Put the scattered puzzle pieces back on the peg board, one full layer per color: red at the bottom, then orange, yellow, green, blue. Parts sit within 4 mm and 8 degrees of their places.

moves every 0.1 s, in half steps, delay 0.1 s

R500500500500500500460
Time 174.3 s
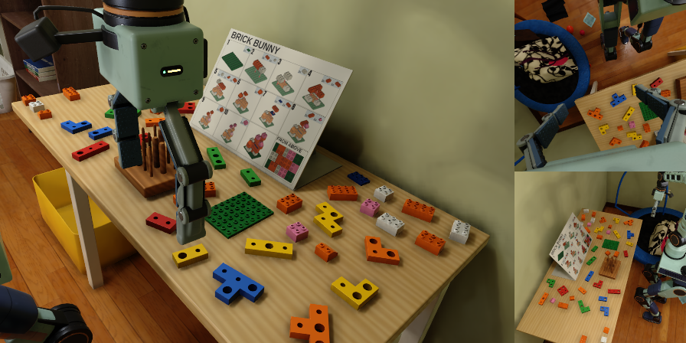C532 R474562336501600500442500582138e394461354

R501506506500504500460
R503514517500508500460
R505528539500516500460
R507544561500526500460
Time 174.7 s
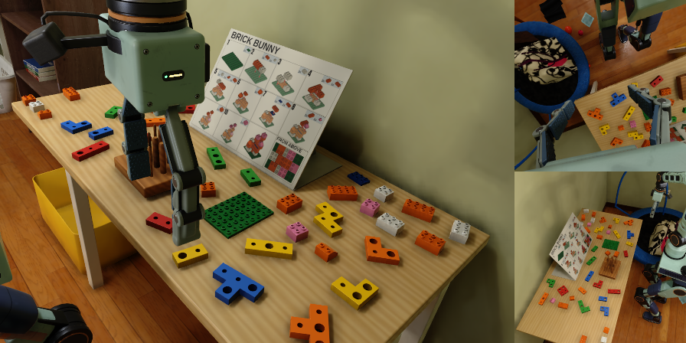C532 R475564338501600500446500584109e395461354

R506556576500532500460
R505560581500536500460
R500564586500538500469
R499564587500538500500
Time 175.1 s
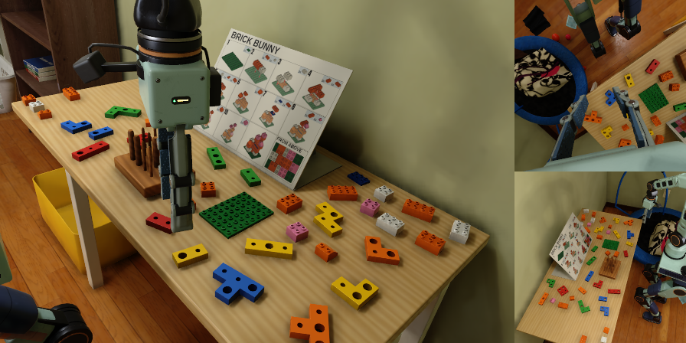C532 R476577355500600500469501595051e400461355

R495564585502538499500
R492564584502540499500
R488564584502540499500
R485564584502538499500
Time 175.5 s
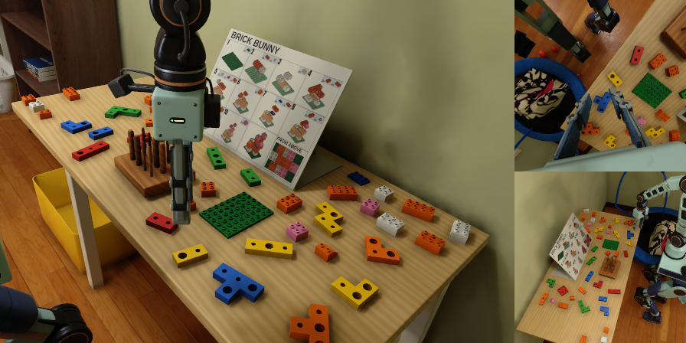C532 R475591374500600499497501600042e410463358

R481564584502540499500
R478564583500540500500
R477560579500536500500
R475558575502534499500
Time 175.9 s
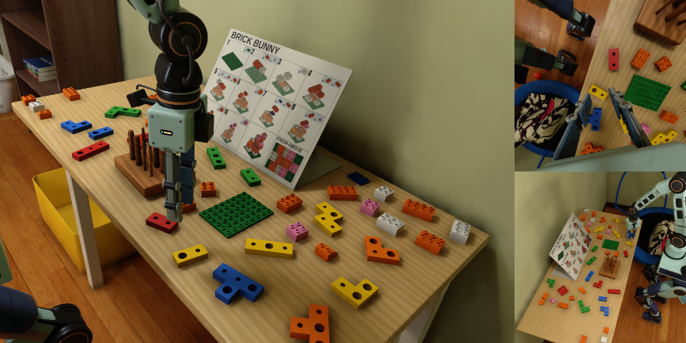C532 R471605392500600499526501597042e421466366

R479542555502528499500
R485526533502518499500
R494514518502510499500
R497506507
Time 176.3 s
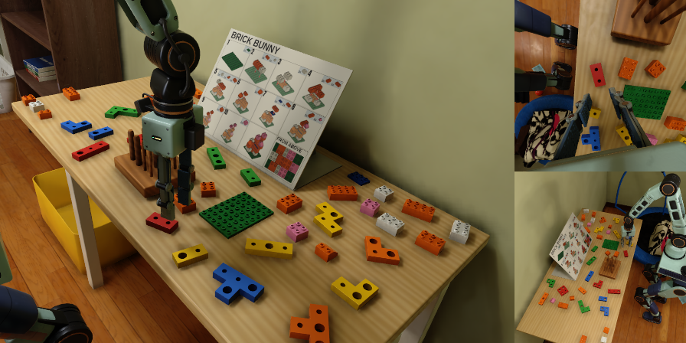C532 R467613403500600499542501591042e427470376

R499502503
hold
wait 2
R501504502
R503510501503500501500
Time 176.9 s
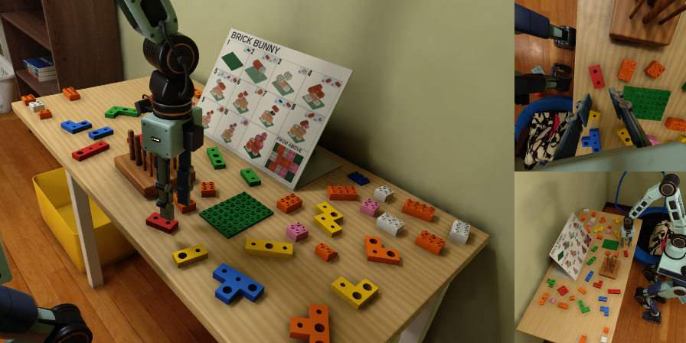C532 R467614403500600500543500590042e427471377

R503524501
R499536498
R498542501
R500540500500500500494
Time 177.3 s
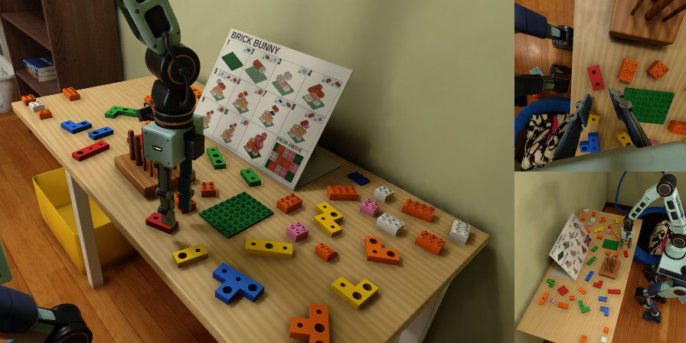C532 R467618403500600501543499590042e432473378

R500528500
R500514500
R500504500
hold
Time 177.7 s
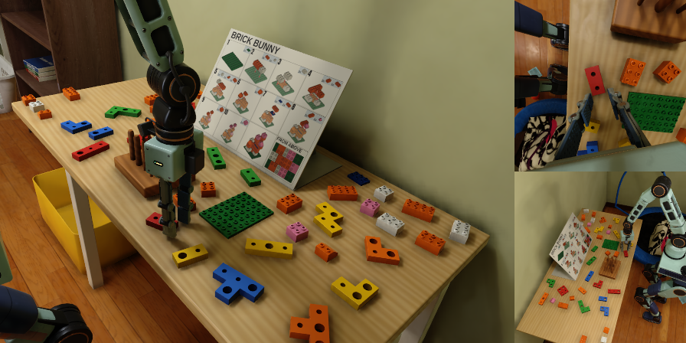C532 R467625404500600501543500590036e436477381

hold
R500500500500500500483
hold
hold
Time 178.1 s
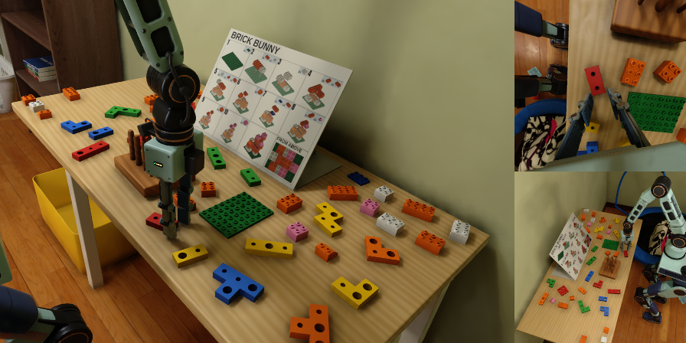C532 R467625404500600501543500590031e436477382

hold
hold
hold
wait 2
R500490500
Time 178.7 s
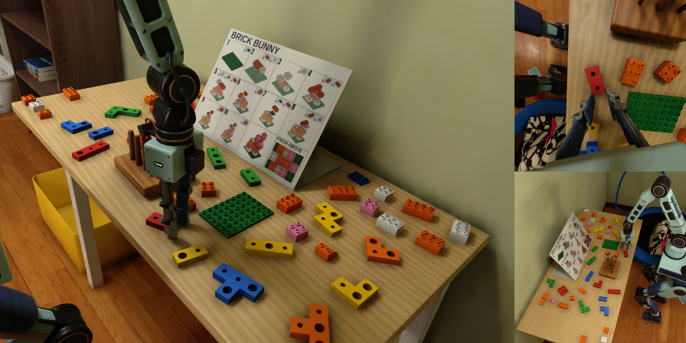C532 R467625404500600501543500590028e436477382

R498476501
R499452505500498500500
R497432514500494500500
R493420530500486500500
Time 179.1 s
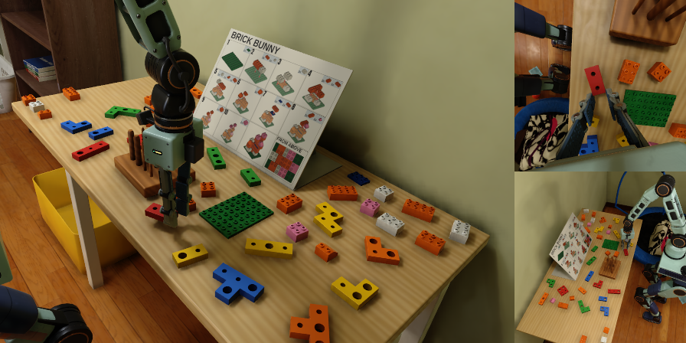C532 R467618404500600501542499591028e432473379

R487416548498478501500
R483416561498470501500
R481428570498466501500
R482444574500464500500
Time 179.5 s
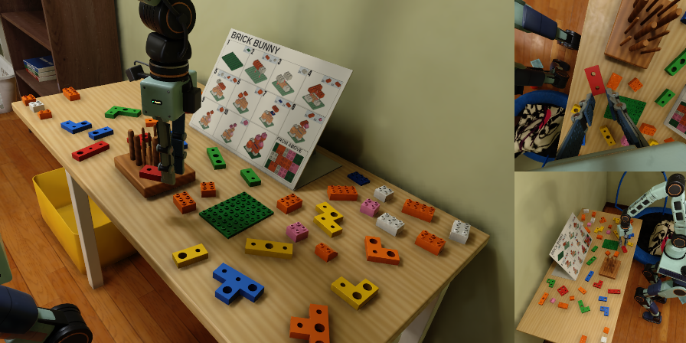C532 R463600415500600500525500597028e420467374

R479464578501462502500
R479484578501462502500
R478496576500464500500
R477500579500462500500e522516529
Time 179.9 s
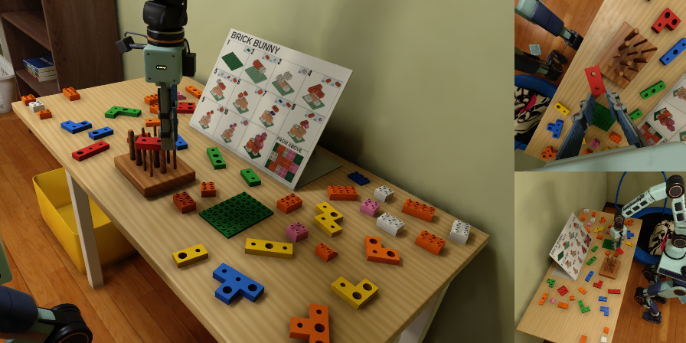C532 R459593432500600500497500600028e418467377

R479500578503462501500
R480502575503464501500
R478502576502464499500
R479500578500464500500
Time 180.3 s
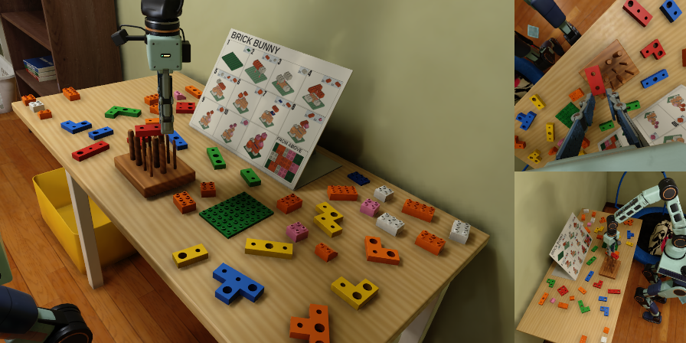C532 R454593449500600500469500595028e422471384

R480500575500464500500
R479504573503464501500
R482506562503470501500
R486510546502478499500
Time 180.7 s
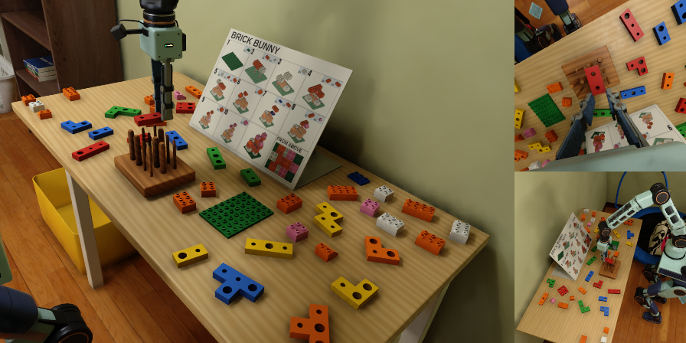C532 R449593465500600500445500584028e425477394

R493512527500486500500
R498508513
R500504504
R498502501502500499500
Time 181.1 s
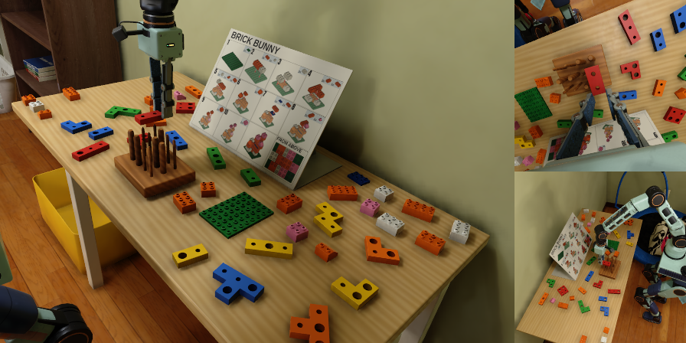C532 R448595470500600499438500578028e427480399

hold
hold
hold
R500504500
R497508499
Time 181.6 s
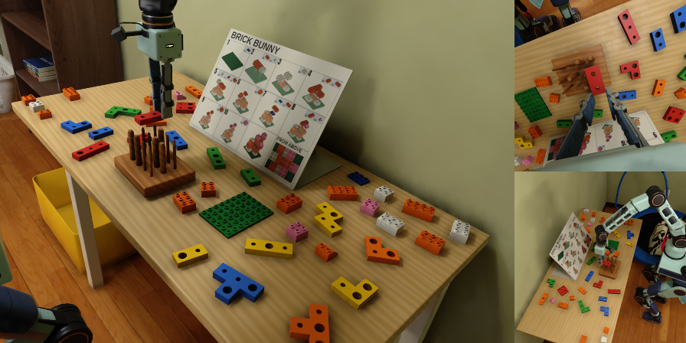C532 R448595470500600500438500578028e427480398

R497510499500498500500
R497510499
R499510498
R499512498
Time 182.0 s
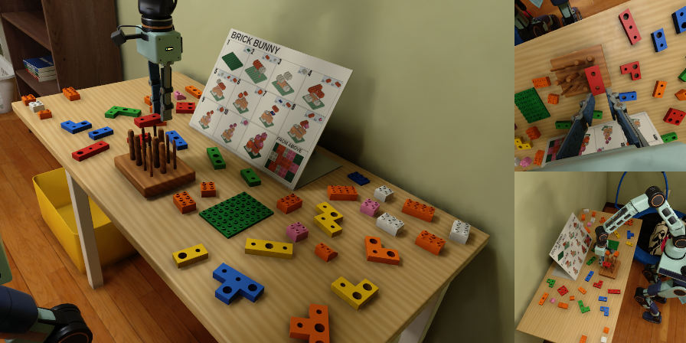C532 R448597470500600500437500578028e427480399

R500514500
R500516500
R500520500
R500528500
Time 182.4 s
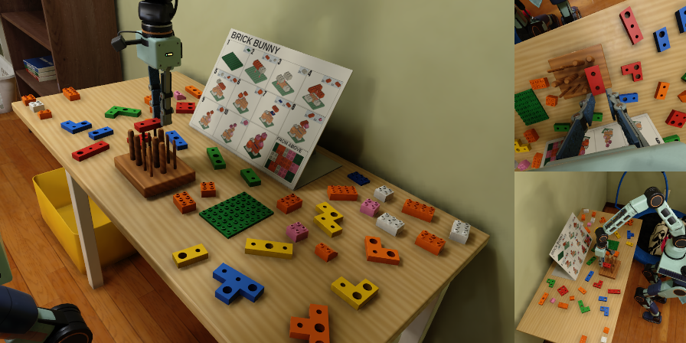C532 R447600470500600500437500578028e428481400

R500536500
R497542499
R497544499
R500544500
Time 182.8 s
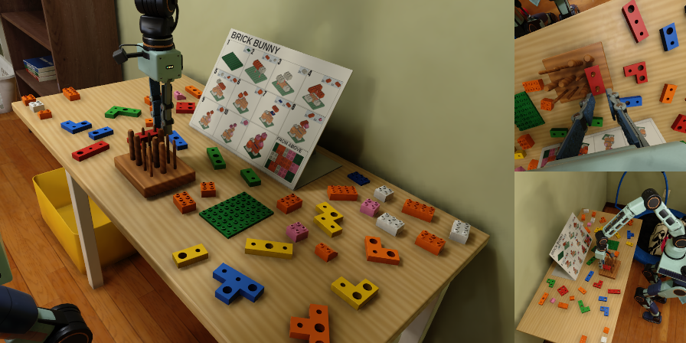C532 R447608470500600500437500578028e429484403

R500538500
R500528500
R500518500
R500512500
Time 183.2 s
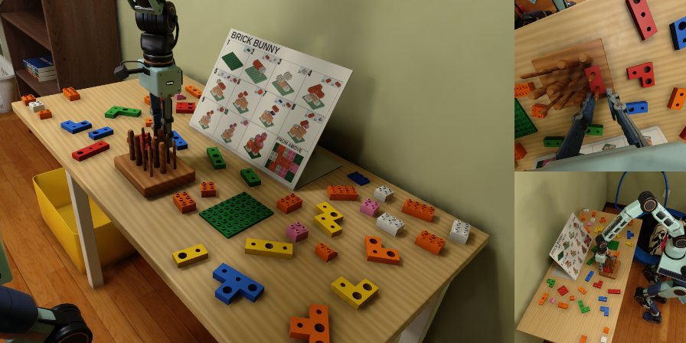C532 R447616470500600500437500578028e431488407

hold
hold
hold
R500500500500500500510
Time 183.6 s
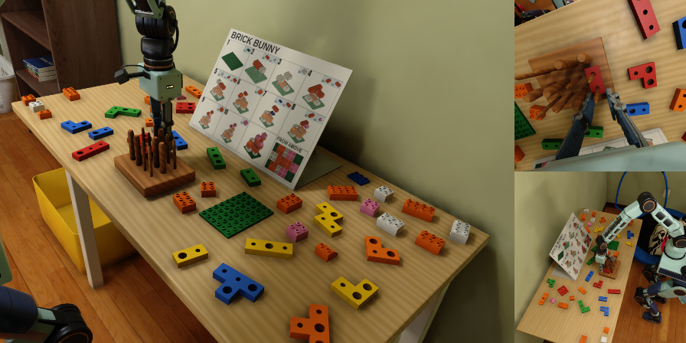C532 R447617470501600500437500578028e431489407

R500500500500500500509
hold
hold
R500492500
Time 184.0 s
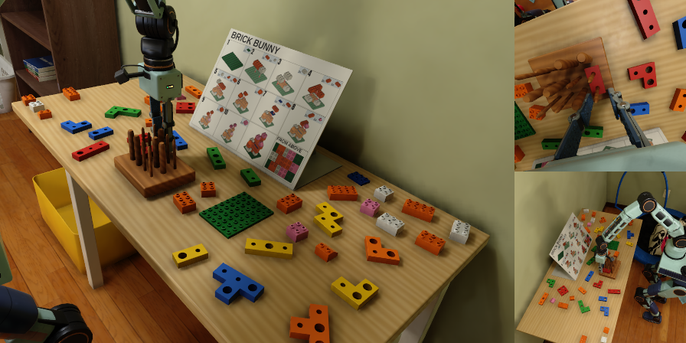C532 R447617470501600500437500578037e431489407

R500480500
R500458500
R500434500
R501422502
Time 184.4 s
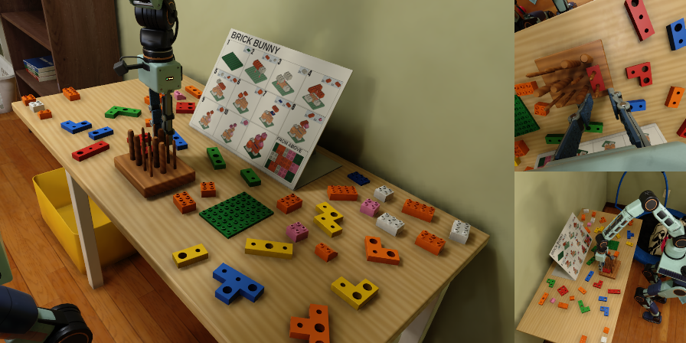C532 R447611470501600500437500578037e430486405

R501426502
R497444511
R488468526
R473490549498500501506
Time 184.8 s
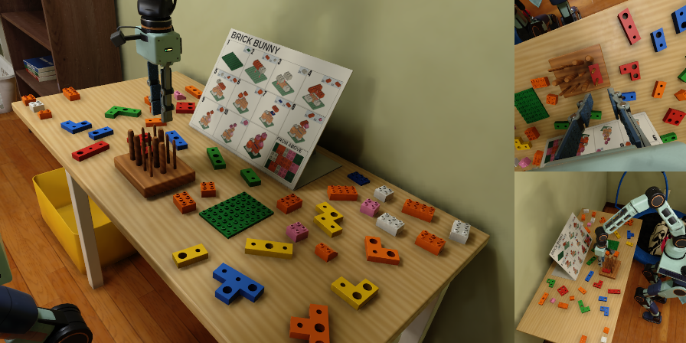C532 R447597472501600501437500578037e427481400

R463502571
R457514584
R456534582500498500500e500552563
R462554572
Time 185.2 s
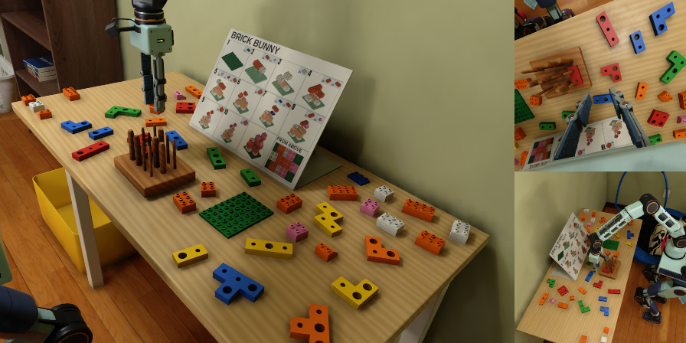C532 R439598487500600499437501578043e425487409

R472570554
R483566534503500501500
R491550517
R499528505
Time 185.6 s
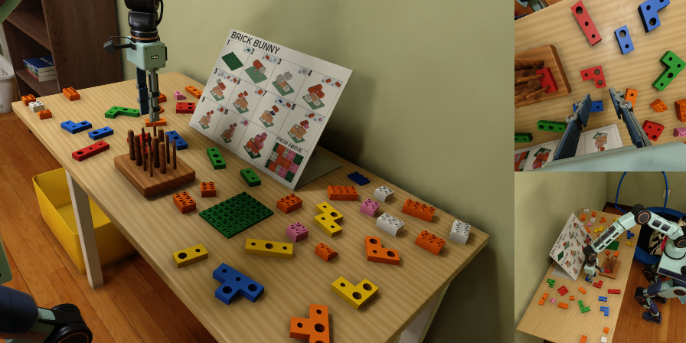C532 R433612497500600499437501577043e425499421

R500514500
hold
R502502499
hold
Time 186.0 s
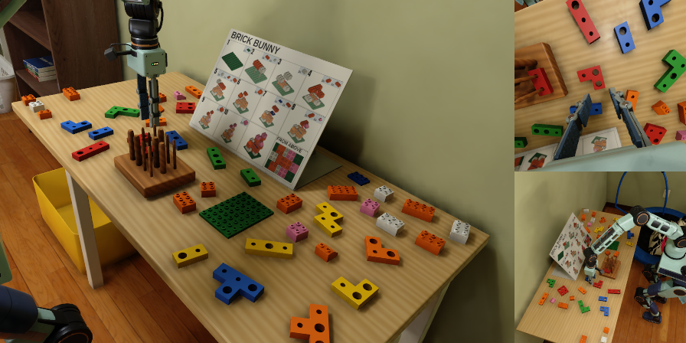C532 R433614498500600500437500577043e425501423

hold
hold
R498504501
R498510501
R498522501
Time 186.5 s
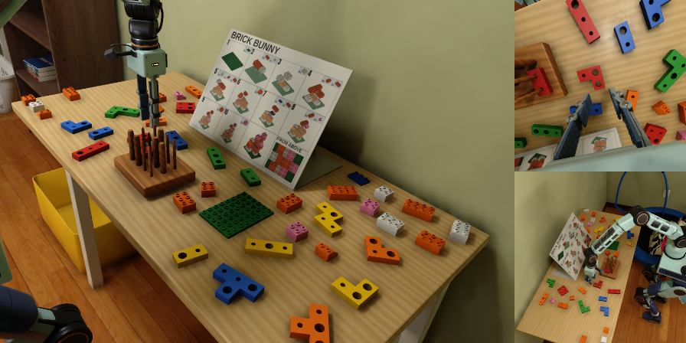C532 R433615498500600500437500577043e425501423

R500534500
R500538500
R500536500502500499494
R499526498
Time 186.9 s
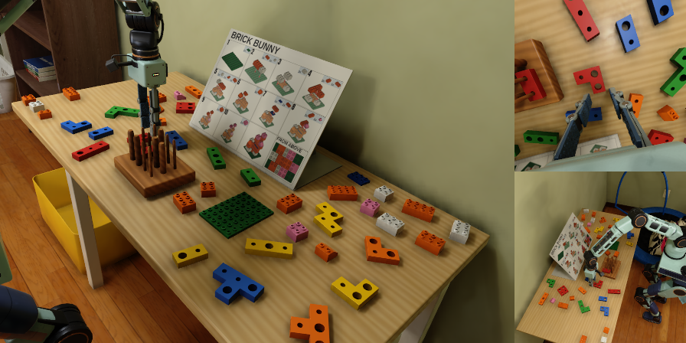C532 R433622498500600500437500577043e426504425

R500514500
hold
hold
R500500500500500500483
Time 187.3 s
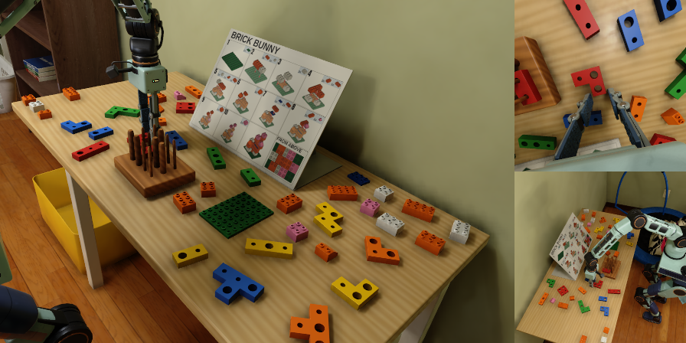C532 R433625498500600500437500577037e426506426

hold
hold
hold
hold
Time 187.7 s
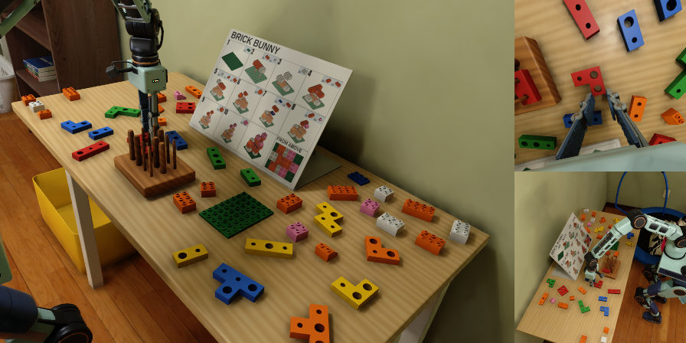C532 R433625498500600500437500577028e426506426

hold
R499490498
R499476498
R500452496500494500500
R499432491498488501500
R500416484498480501500
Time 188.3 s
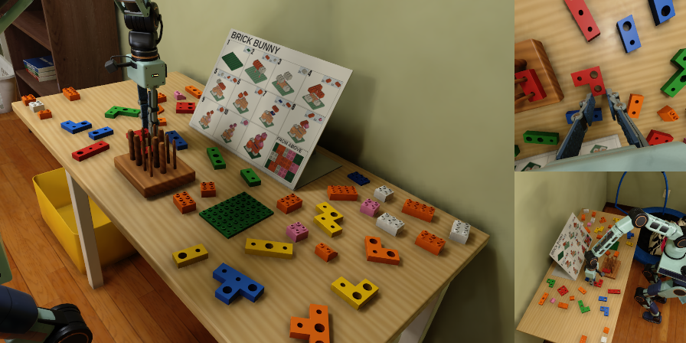C532 R433620497500600501435500576028e425502424

R498412478498470501500
R497416472500466500500
R497426472500464500500
R497448472498464501500
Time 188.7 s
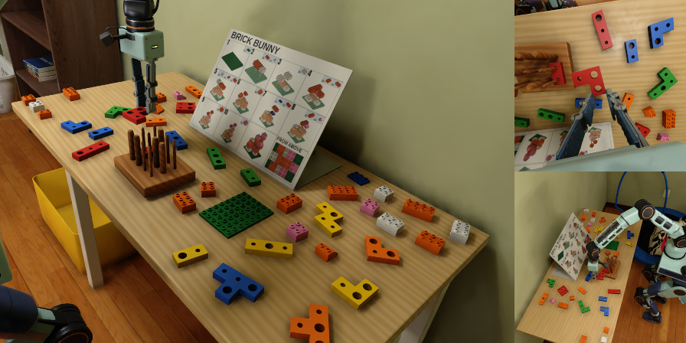C532 R432601492500600501421500562028e425491415

R496470470498462501500
R496488470498462501500
R498496469498464501500
R496500470498464501500
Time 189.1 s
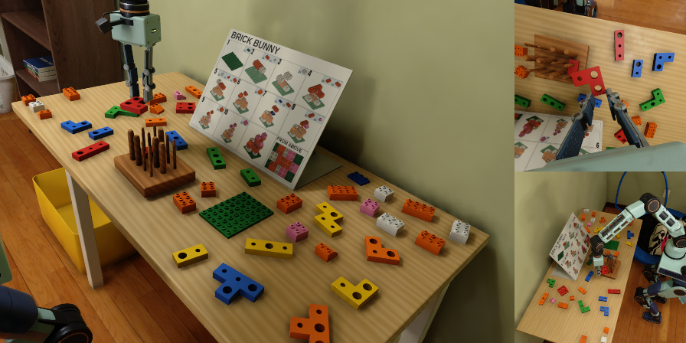C532 R432593486500600500407500537028e425485407

R497500472500464500500
R496500470500462500500
R496500470500462500500
R497498472500464500500e513490476
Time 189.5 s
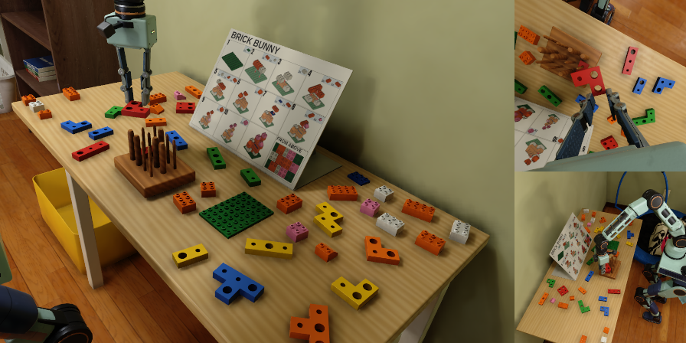C532 R431593480500600500401500514028e427482403

R496500470498464501500e513492476
R498500469498464501500
R496498470498462501500
R497498472500464500500
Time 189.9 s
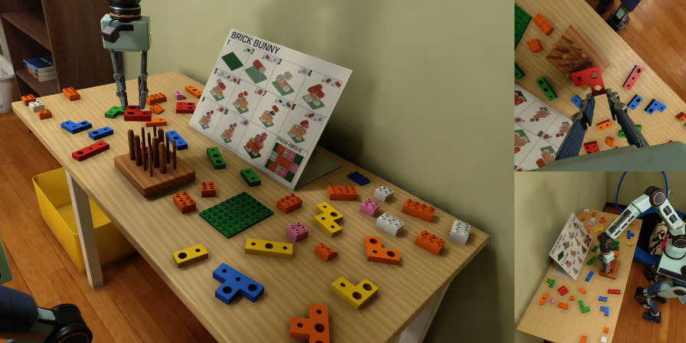C532 R430593473500600500402500483028e429480397

R497500472500464500500
R498500469498464501500
R496502470498464501500
R497506472501466502500
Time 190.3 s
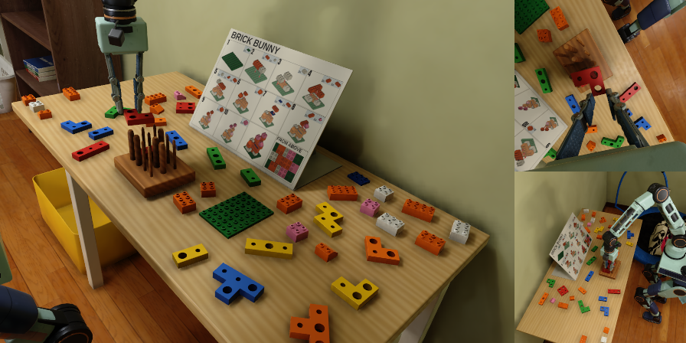C532 R429593466500600499410500456028e429477392

R497510476500470500500
R498510485500480500500
R499510491500490500500
R500506496500496500500
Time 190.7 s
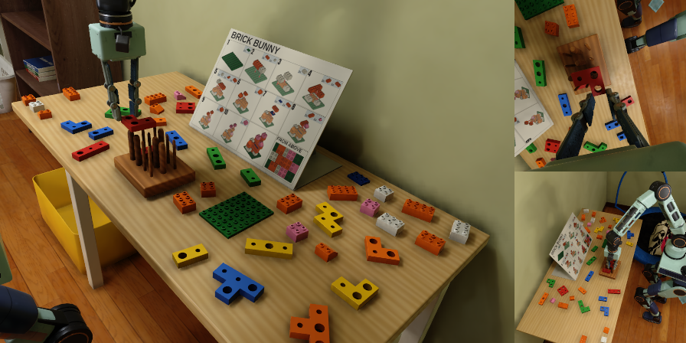C532 R429595461500600500422500438028e430476389

hold
hold
R500502500
hold
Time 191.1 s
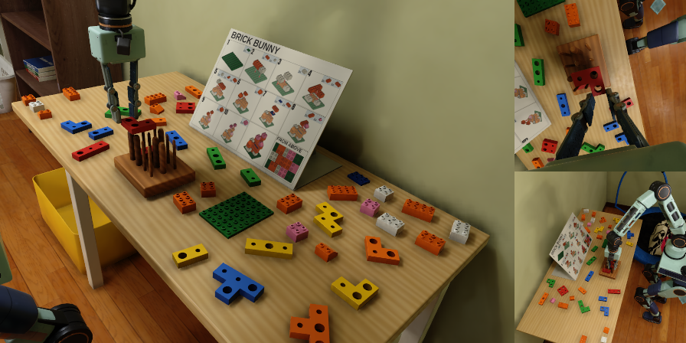C532 R429596461500600500423500436028e430476389

hold
hold
R502504499500498500500
R502510499
R502512499
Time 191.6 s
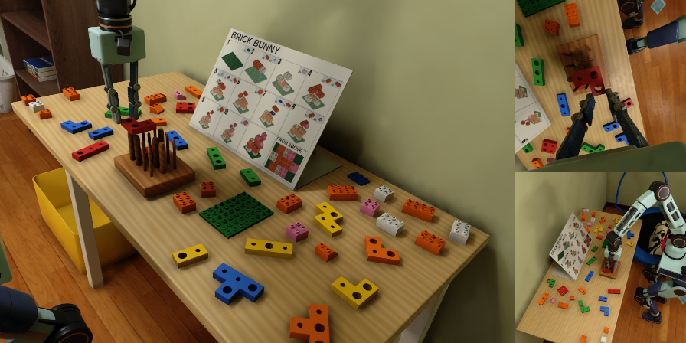C532 R429597461500600500423500436028e430477389

R500512500
R500512500
R500514500
R499520498
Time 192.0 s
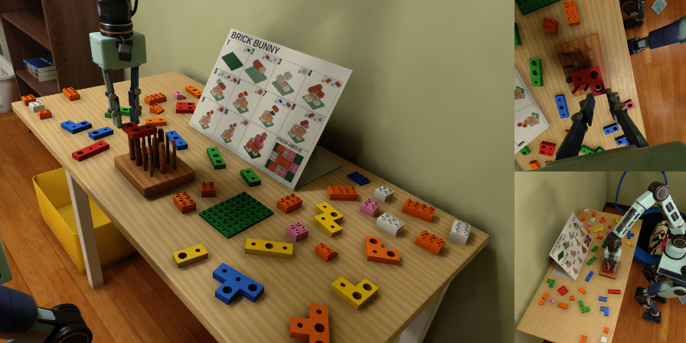C532 R429599461500600500424500435028e431478390

R499526498
R500532500
R500536500
R498540501
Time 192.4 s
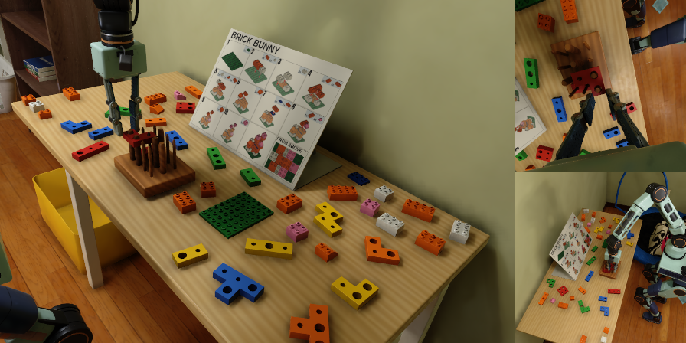C532 R429605460500600499424500435028e433480393

R500540500
R500534500
R500524500
R499518498
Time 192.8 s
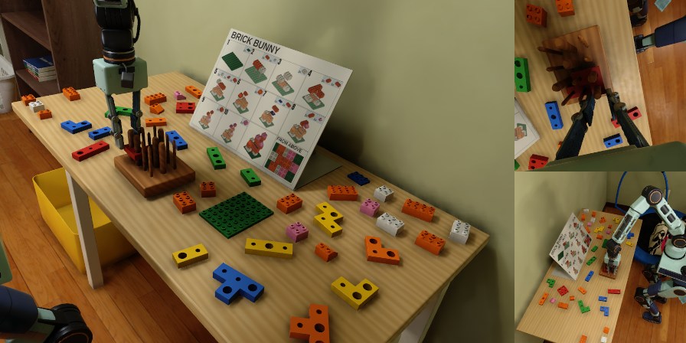C532 R429613461500600499424500435028e435483397

R497512499
R500504500
hold
hold
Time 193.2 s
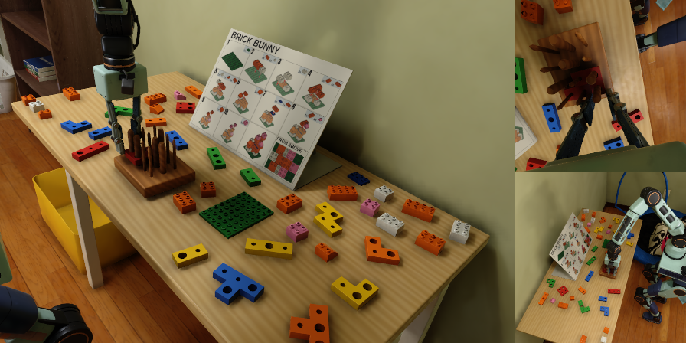C532 R429616461501600500424500435028e435484399

hold
R500500500500500500510
R500500500500500500509
hold
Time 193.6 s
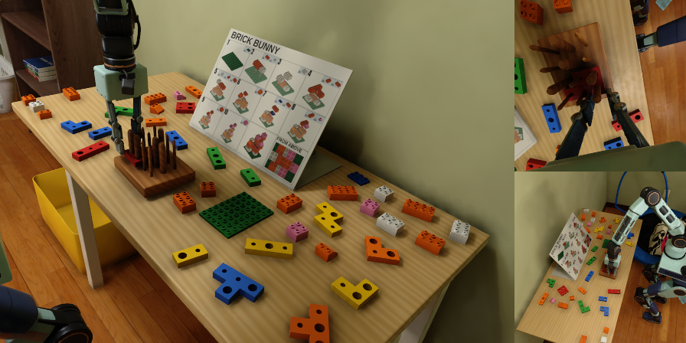C532 R429616461500600500424500436032e435485399

hold
R500492500
R500478500
R500456500
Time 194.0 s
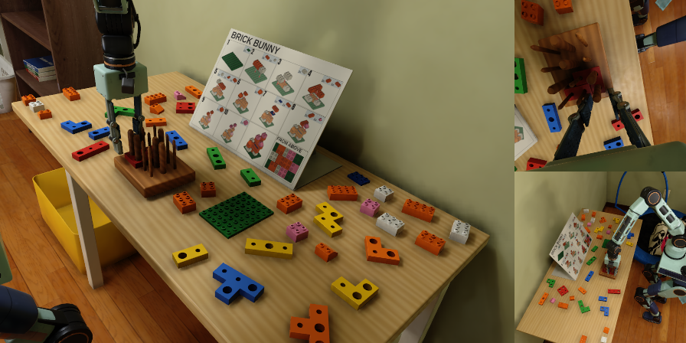C532 R429615461500600500424500436037e435484399

R500434500
R501424502
R497432502
R485452509500496500500
